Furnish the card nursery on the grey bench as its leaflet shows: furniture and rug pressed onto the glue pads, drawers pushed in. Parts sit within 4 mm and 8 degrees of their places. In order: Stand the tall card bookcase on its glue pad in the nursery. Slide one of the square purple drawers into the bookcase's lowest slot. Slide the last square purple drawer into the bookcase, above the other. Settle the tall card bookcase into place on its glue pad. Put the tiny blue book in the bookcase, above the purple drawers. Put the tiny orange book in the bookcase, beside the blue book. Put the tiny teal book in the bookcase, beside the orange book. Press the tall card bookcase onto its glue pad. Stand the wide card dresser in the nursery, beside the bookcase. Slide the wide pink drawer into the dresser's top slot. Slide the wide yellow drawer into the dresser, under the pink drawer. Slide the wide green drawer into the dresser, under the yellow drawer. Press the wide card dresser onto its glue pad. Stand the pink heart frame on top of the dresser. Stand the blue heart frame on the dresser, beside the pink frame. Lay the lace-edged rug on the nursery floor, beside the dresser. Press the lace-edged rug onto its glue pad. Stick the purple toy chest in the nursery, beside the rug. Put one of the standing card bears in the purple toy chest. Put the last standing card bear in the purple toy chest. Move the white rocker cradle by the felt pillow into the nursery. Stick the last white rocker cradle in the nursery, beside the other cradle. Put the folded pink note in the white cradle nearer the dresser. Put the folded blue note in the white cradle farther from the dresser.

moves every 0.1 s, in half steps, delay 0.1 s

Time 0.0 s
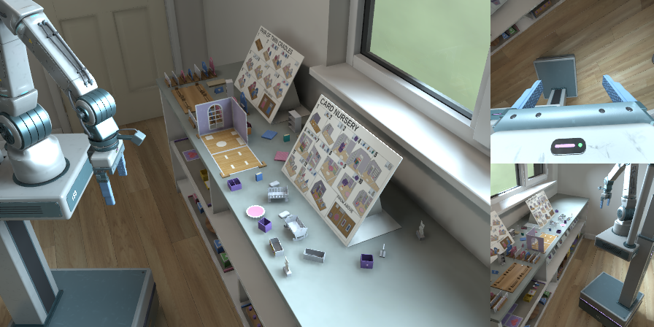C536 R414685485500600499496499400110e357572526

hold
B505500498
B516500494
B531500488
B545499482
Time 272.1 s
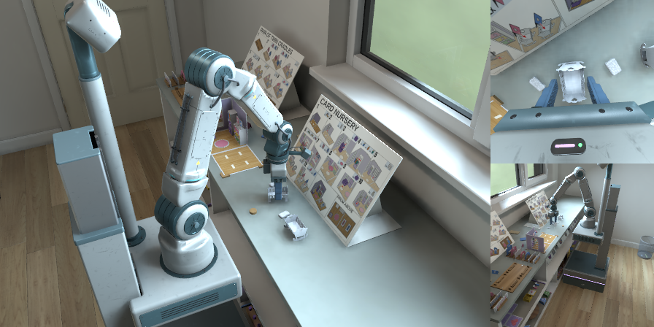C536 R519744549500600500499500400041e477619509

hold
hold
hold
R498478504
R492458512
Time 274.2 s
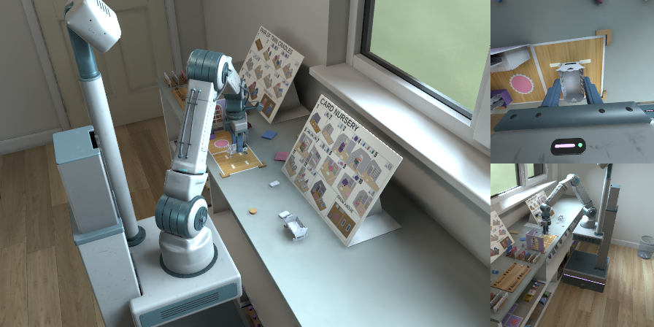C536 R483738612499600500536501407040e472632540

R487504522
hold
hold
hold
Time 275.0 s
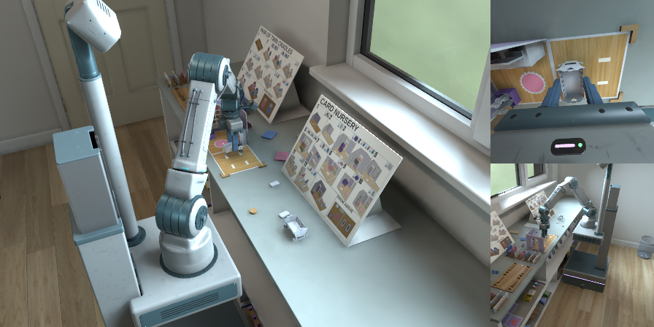C536 R480743616498600500537501407040e472635543

R500508500
hold
hold
R500504500500500500510
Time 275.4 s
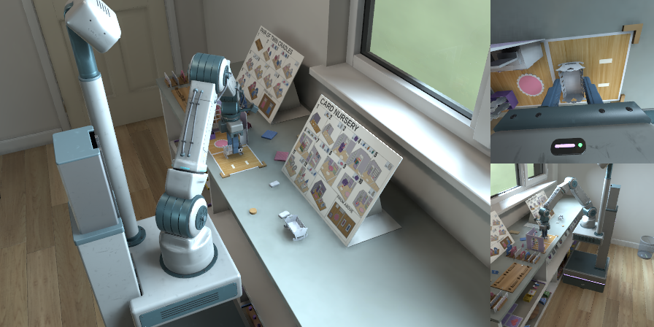C536 R481744616499600500537501407040e472635544

hold
hold
hold
R500494500
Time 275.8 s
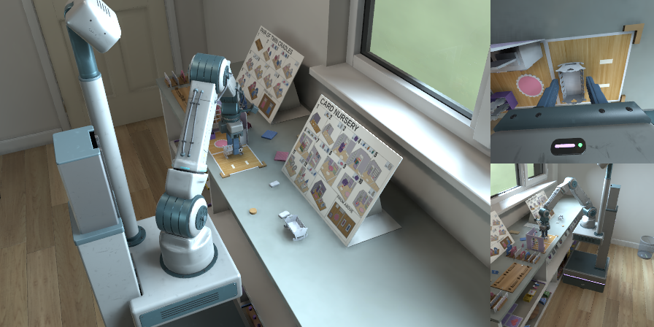C536 R481744616499600500537501407050e472636544

R500482500
R500470500
R500462500
R500460500
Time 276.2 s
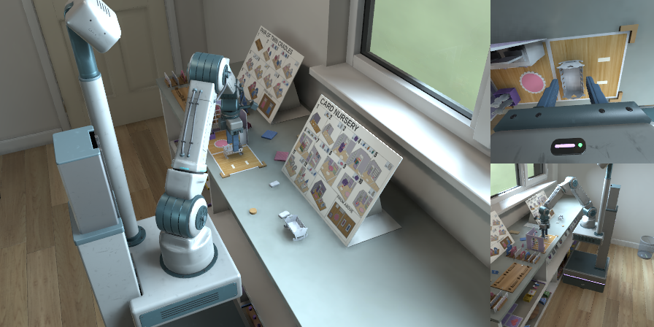C536 R481737617499600501537501407050e472633542

R501466498
R500476500
hold
R500498500
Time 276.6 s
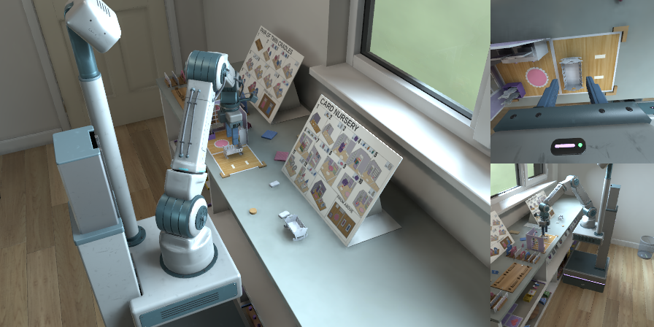C536 R480733616499600500537501407050e471632540

hold
hold
R486496493
R467492486
R455488482
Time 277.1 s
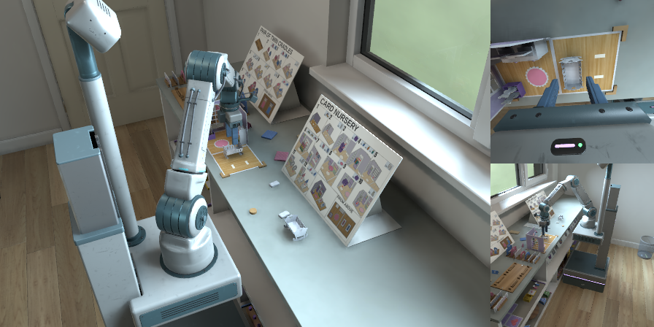C536 R478733615499600500537501407050e469630538

R452486481
R450486480
R450486480
R457488483
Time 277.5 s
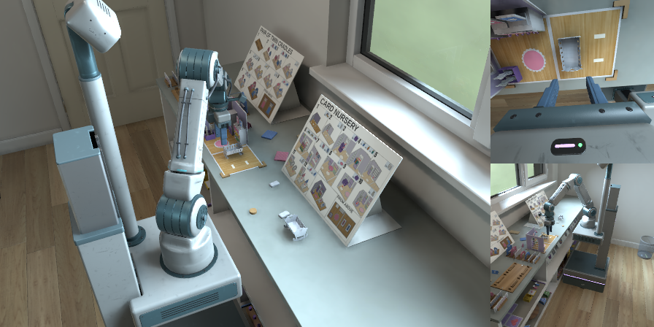C536 R468730611499600501537501407050e464627534

R467490486
R481494493
R495498497
hold
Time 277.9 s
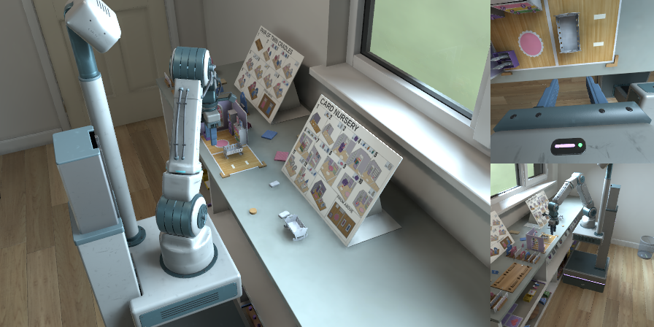C536 R462728609499600501537501407050e462625532

hold
hold
B499500497
B497500491
B494500484
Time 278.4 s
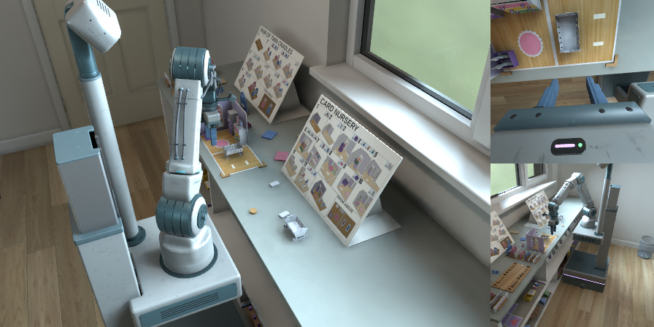C536 R463728609499600500536501407050e462625532

B491500477
R503500499 B489500471
B487500464
B485501459
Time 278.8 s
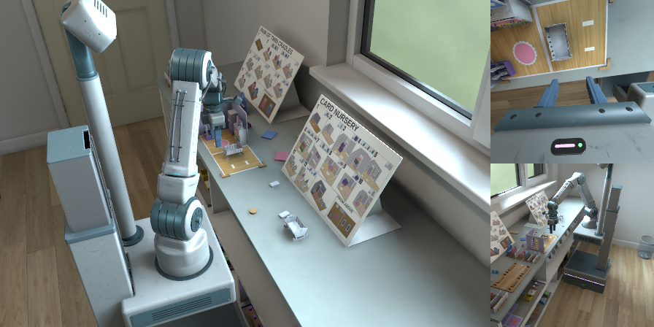C536 R469728605499600501528501404050e463626528

B482501453
B480501449
B478501444
B477501439
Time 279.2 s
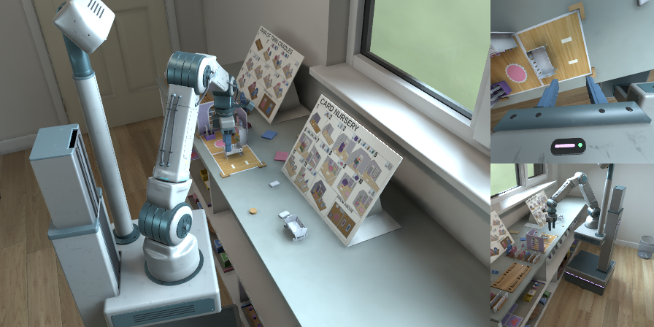C536 R480728596499600501513501401050e462626521

B475502434
B473502430
R501498498 B472502427
B471502425
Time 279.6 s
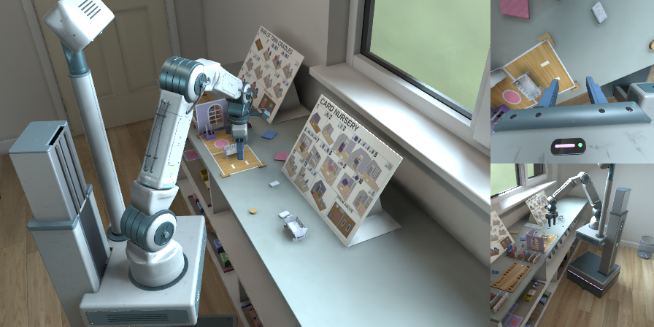C536 R492728581499600501493501400050e459625512

B470502421
B469503419
B468503417
B468503417
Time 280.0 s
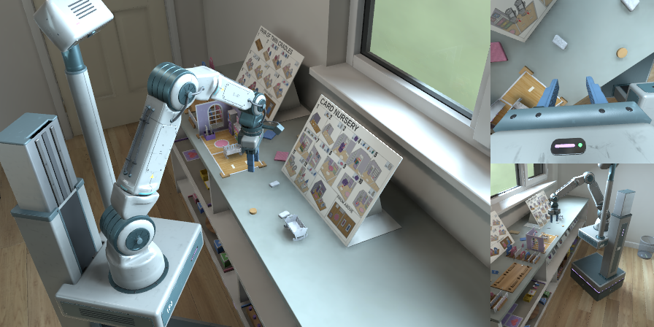C536 R502728561499600501468501405050e453625502

R500500500 B468503417
B467503416
B467503416
B468503416
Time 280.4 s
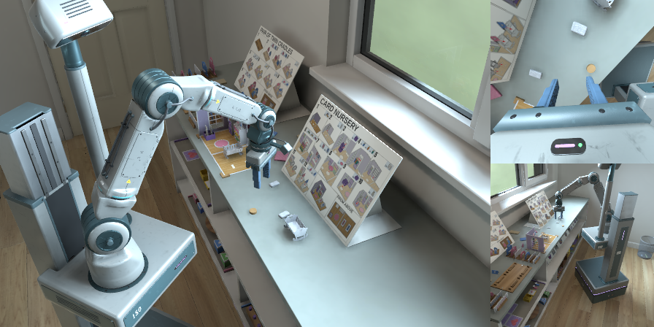C536 R507728538499600501445501416050e444625494

B468503417
B469503419
B470503422
B471503425
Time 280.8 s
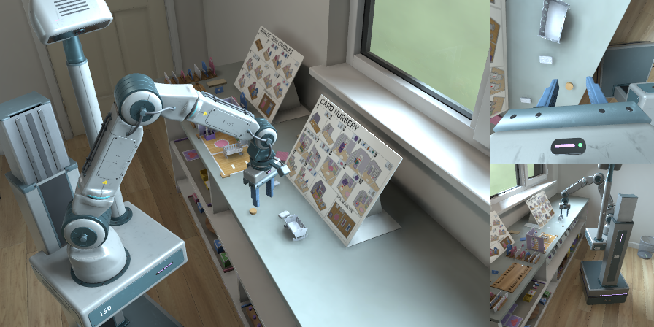C536 R506728515500600502426501433050e434625488

B471503428
B473502432
B475502435
B476502439
